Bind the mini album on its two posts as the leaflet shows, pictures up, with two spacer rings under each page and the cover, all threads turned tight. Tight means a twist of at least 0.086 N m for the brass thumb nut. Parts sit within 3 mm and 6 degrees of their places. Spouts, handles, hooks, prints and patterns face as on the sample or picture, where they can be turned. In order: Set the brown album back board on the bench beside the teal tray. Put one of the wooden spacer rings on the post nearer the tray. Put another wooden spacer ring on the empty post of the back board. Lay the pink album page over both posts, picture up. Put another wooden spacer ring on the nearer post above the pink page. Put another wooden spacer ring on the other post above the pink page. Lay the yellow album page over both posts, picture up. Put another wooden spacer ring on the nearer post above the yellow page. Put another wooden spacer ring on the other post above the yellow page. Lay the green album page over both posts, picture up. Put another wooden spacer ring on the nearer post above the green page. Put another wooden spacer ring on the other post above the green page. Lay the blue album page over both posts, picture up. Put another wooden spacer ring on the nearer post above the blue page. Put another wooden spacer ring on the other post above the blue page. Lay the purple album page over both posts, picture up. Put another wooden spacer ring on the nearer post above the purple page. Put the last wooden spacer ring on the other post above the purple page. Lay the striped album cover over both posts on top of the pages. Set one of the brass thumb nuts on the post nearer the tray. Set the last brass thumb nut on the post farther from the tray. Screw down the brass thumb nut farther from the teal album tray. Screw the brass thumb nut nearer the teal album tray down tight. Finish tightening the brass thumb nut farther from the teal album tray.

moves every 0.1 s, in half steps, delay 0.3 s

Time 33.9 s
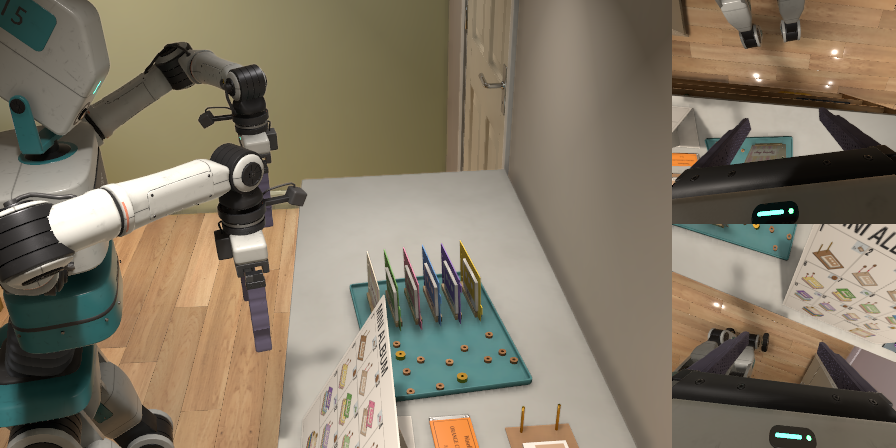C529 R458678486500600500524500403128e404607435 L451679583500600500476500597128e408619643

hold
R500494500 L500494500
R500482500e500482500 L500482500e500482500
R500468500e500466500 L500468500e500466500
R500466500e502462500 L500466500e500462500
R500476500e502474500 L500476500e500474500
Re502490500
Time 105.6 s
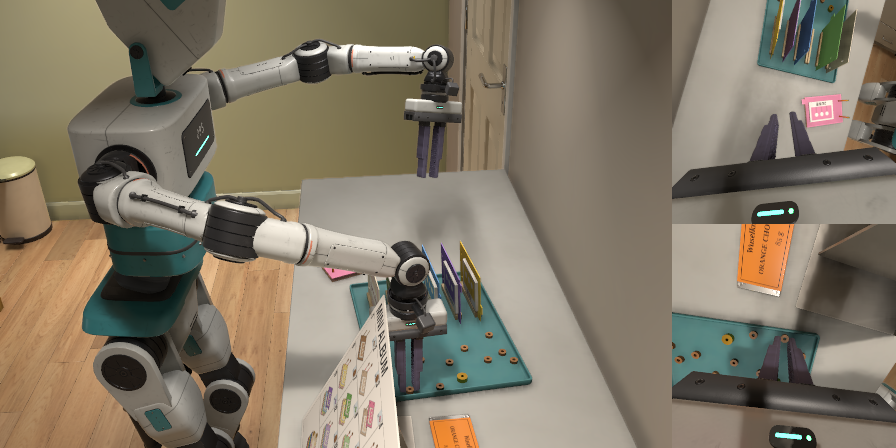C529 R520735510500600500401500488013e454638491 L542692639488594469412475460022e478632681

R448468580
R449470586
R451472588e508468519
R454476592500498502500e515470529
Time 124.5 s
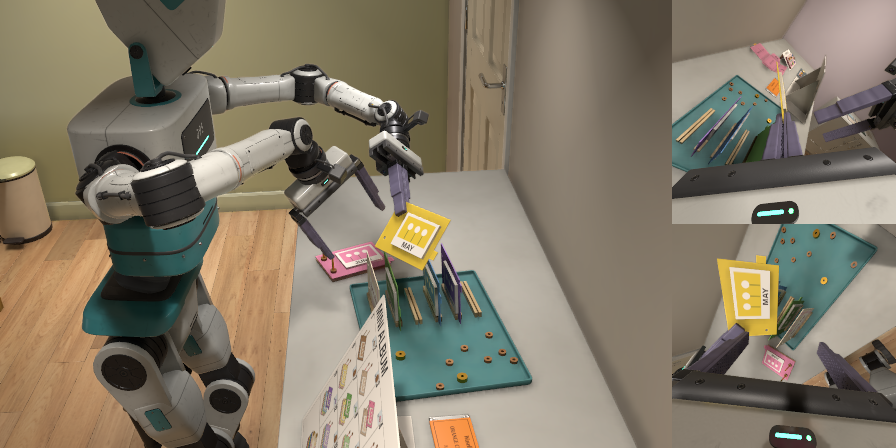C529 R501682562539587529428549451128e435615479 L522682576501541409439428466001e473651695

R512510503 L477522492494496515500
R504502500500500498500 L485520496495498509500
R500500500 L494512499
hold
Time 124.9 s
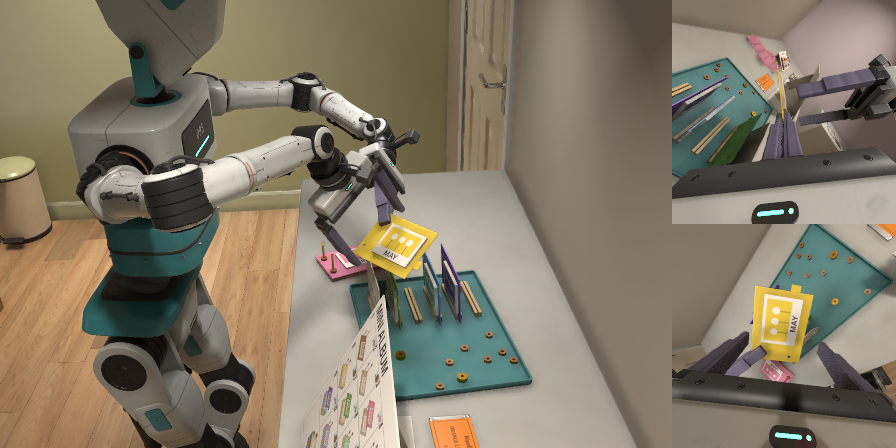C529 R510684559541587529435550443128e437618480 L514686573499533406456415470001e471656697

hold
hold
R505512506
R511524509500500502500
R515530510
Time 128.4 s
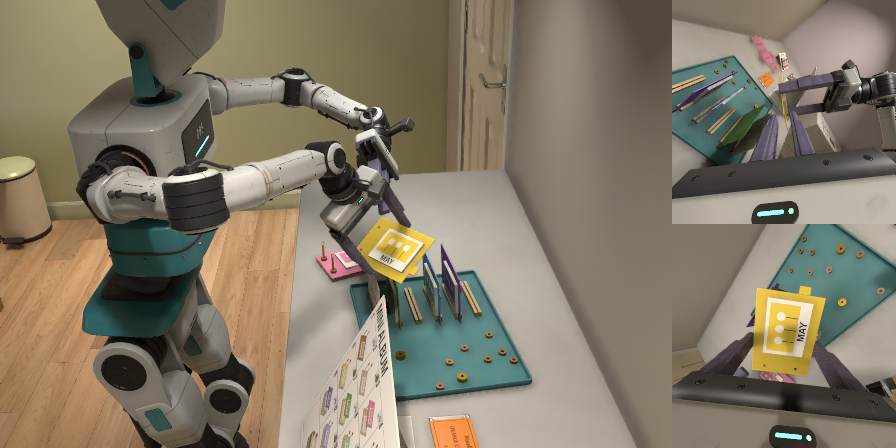C529 R514692562541587529435550443109e443621483 L513683590500532405458414471022e462656709

R491506561484476502500e540482556 L594486518511506475500
R491508563482472502500 L601490519513508470500
R489508564482470502500 L593500524513508472500
R487512562482470502500 L577510528511506475500
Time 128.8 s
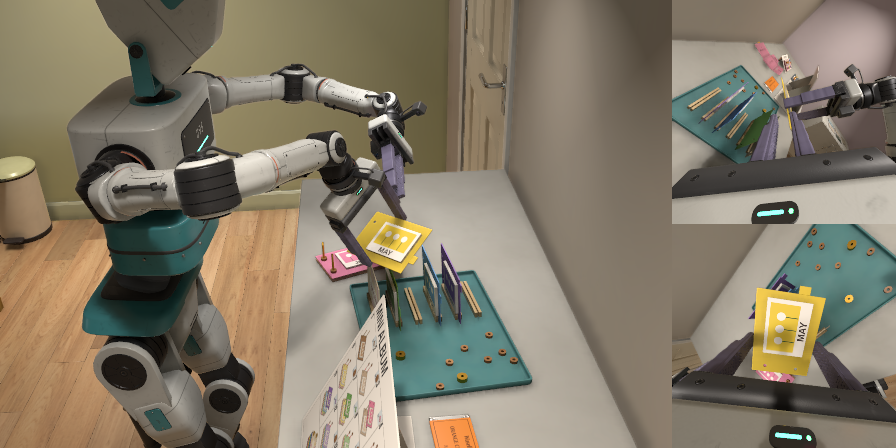C529 R513692570538589527439546435109e448618490 L523679597500536407450419469022e465654706

R488514558482470504500 L555518522508504479500
R488514556482470504500 L530524515505502489500
R486516554484468504500 L513522507504500496500
R486518554485468506500 L504510504502500498500
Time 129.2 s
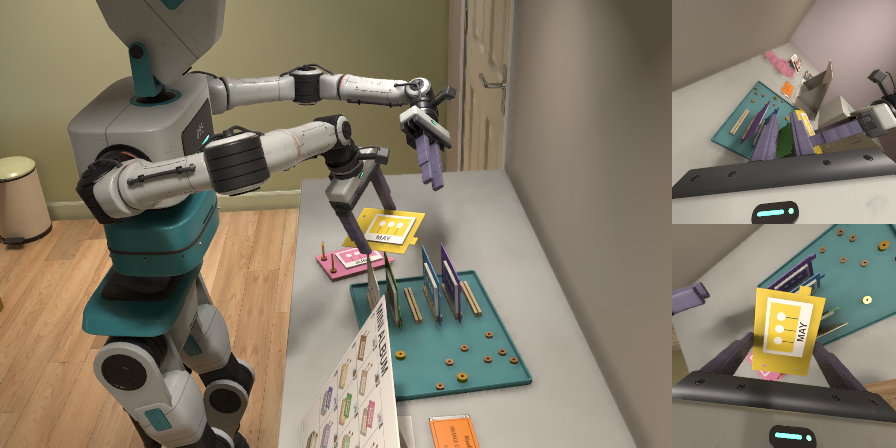C529 R511694584531593522455534418109e457616504 L543679602502544410433434466022e473651694

R486518552485468506500 L500502500
R486518552487468505500
R485520550487468507500
R483522548487468507500
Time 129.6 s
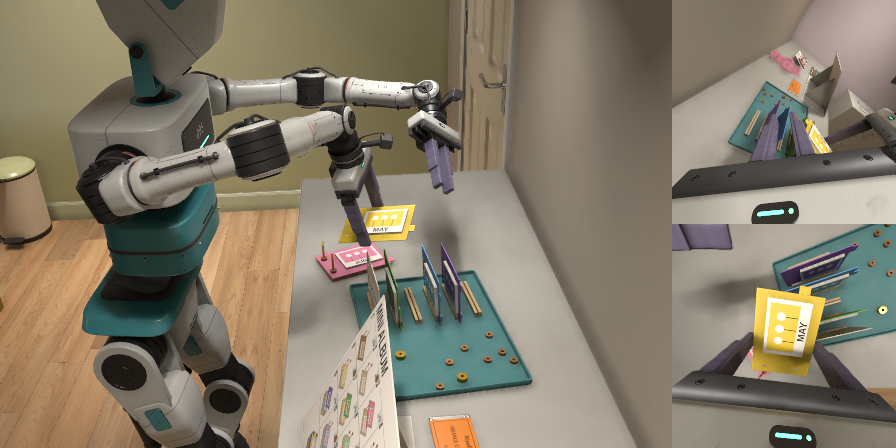C529 R508698596522596516475521405109e463617518 L547682604503546411429439466022e475652691

R483526550489468507500
R483528550489468507500
R483532548489468507500
R481536546491468509500
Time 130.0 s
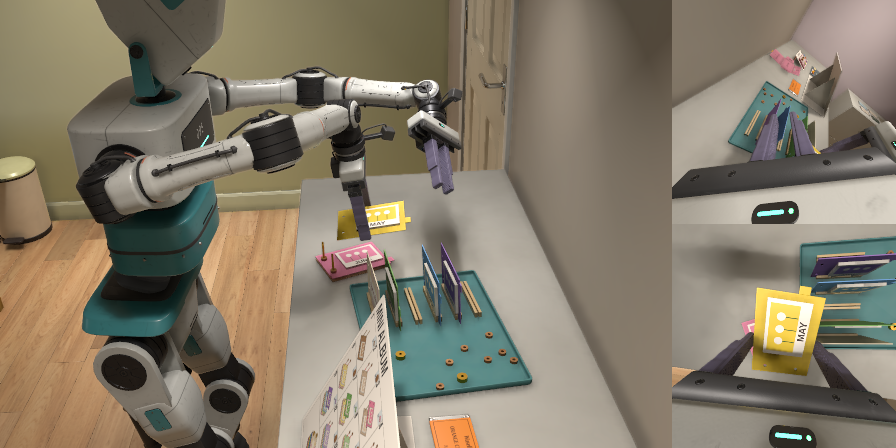C529 R504702607513599510499510400109e467621533 L547682604503546411429439466022e475652691

R482540542493470509500
R484546536493474507500
R488544523494482505500
R493534513498490502500
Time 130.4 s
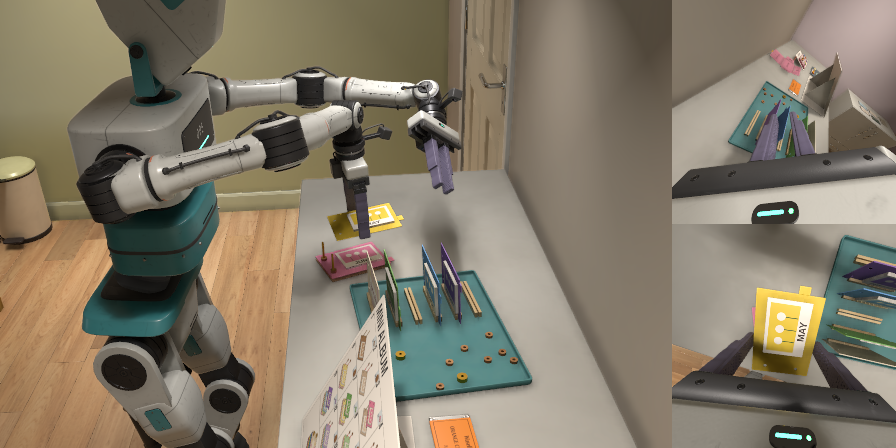C529 R500710618505600504523502403109e468628548 L547682604503546411429439466022e475652691

R498520504 L500500500
R500510500
hold
hold
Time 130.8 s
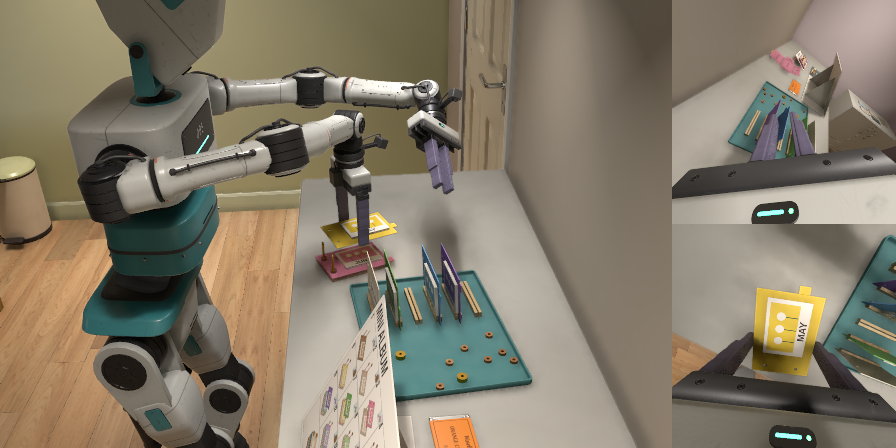C529 R498719624500600500537500407109e468635556 L547682604503546411429439466022e475652691

hold
R487502495
R477508492500498502500e501488488
R479512492e501492488
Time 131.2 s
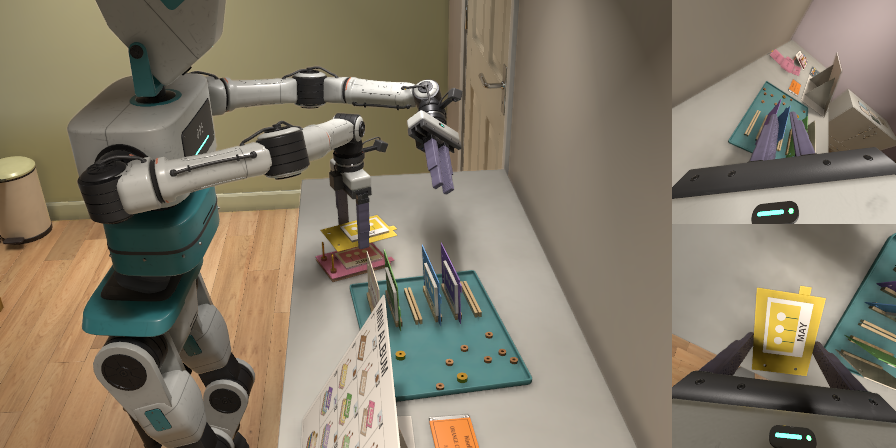C529 R498720624500600500537500407109e468636556 L547682604503546411429439466022e475652691

R487516495
R494516499
R498516498500498500500
R500514500
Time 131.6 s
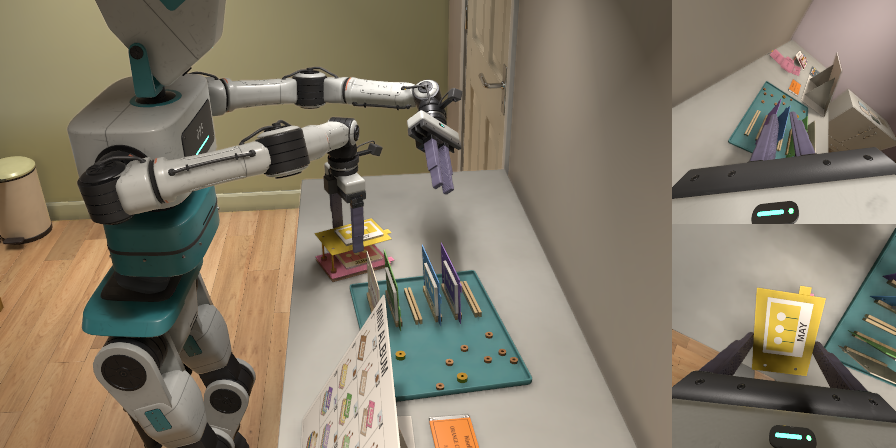C529 R494722622500600500538501408109e468634554 L547682604503546411429439466022e475652691

R500514500
hold
hold
R500500500
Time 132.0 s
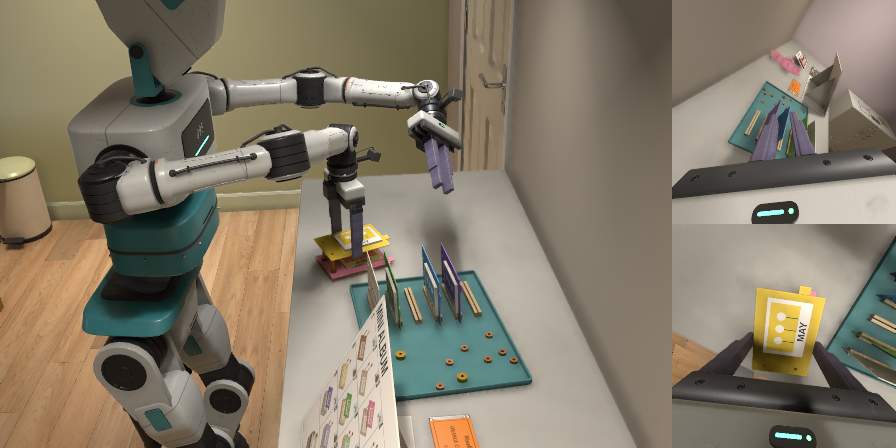C529 R493725622500600500539501408109e468636554 L547682604503546411429439466022e475652691

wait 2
R500506500
R500512500
R500522500
R500528500
R500528500
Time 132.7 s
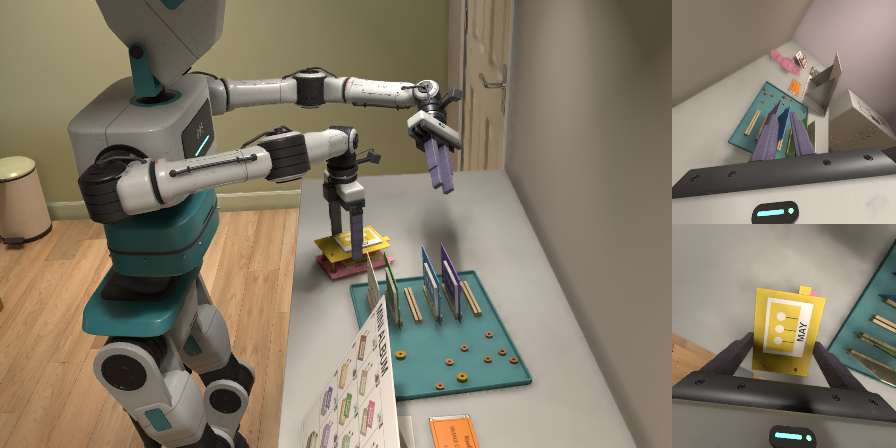C529 R493726622500600500539501408109e468637555 L547682604503546411429439466022e475652691

R500526500
R500520500
R500512500500500500514
R500506500
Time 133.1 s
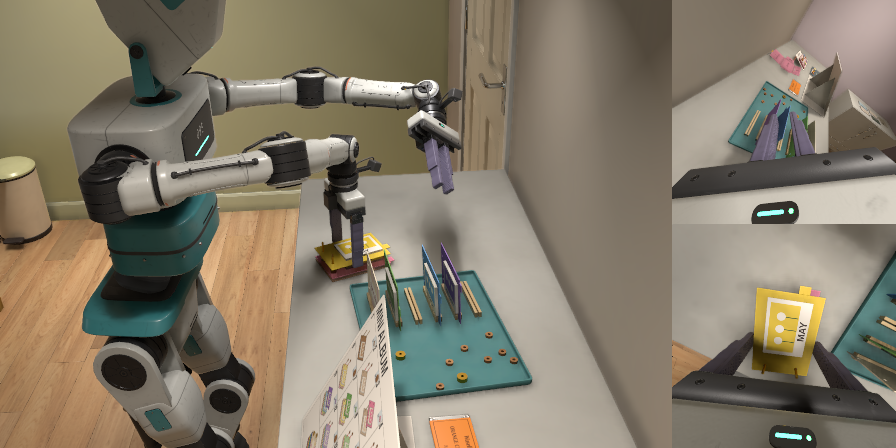C529 R493732622500600500539500408109e468640555 L547682604503546411429439466022e475652691

hold
hold
R500496500
R500486500
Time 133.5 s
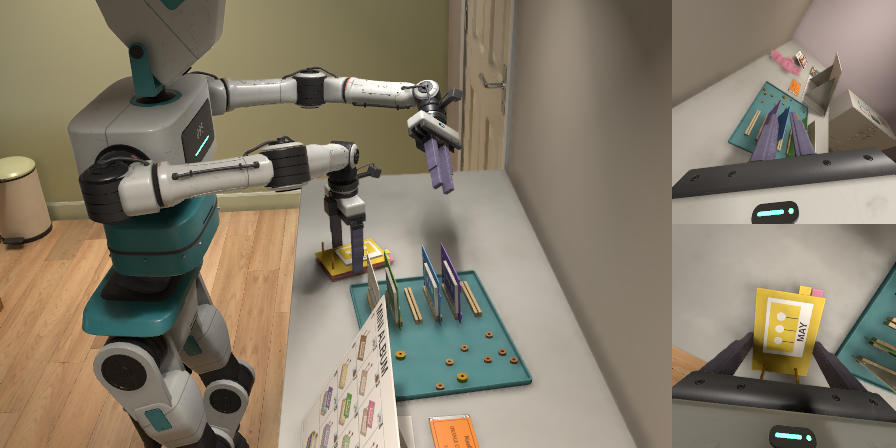C529 R493735622500600500539501408110e468642556 L547682604503546411429439466022e475652691

R500474500
R498460496
R493448491
R481442476
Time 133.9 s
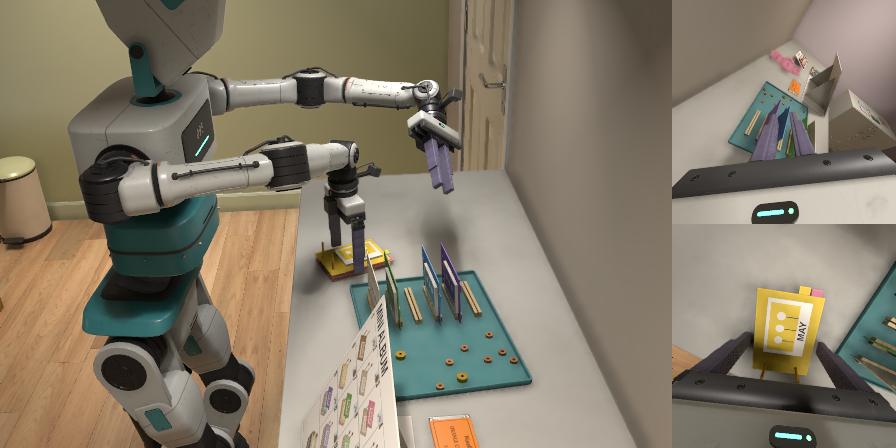C529 R493734622500600500539501408123e468642556 L547682604503546411429439466022e475652691

R471442455
R467456435
R469476419
R476498412
